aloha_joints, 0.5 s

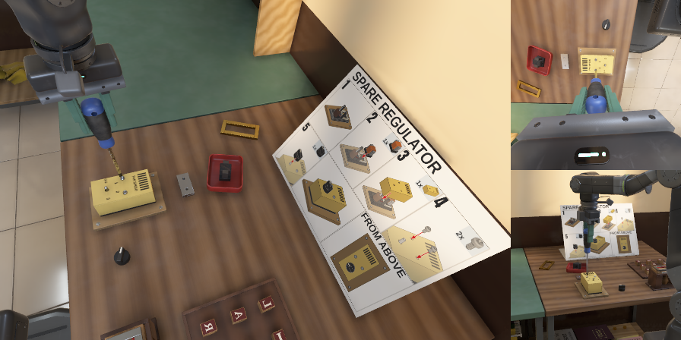R joints 46 20 74 0 86 -56, 333 -374 974, 0 0 -100, -18 98 0, 31. Torso joints 274. Camera -70 -470 1363, 52 -27 -81, -30 -95 12
[0.797, 0.355, 1.291, 0.000, 1.498, -0.981, 0.29, 0.274]

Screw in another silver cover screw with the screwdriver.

[0.796, 0.356, 1.305, -0.002, 1.478, -1.793, 0.20, 0.274]
